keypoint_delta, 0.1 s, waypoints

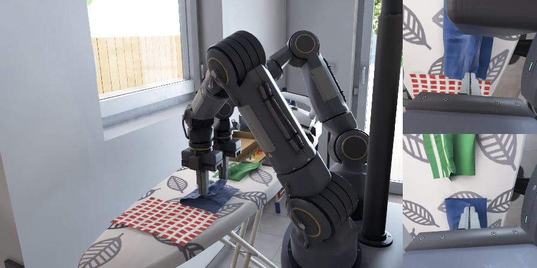R 49 426 1052, 0 100 0, 87 0 -49, 2. L -16 426 942, 0 100 0, 87 0 -50, 1. Base. Camera 1399, -1 26 96, 100 5 0

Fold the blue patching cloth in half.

R513522490505499498497499503 L513522490496499501504499497 B500501500
